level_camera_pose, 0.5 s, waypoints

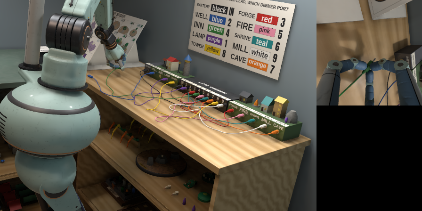R -138 501 1883, 34 82 46, 94 -29 -17, 10, tips 0 -15 132, 9 6 131, -12 8 132. Base. Camera 539, 4 34 94, 99 -11 0
R465625721534582546594471483010t500500500i500500500m500500500 B500500500

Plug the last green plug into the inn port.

R481615711543579544590468470000t500503499i500500501m503495497
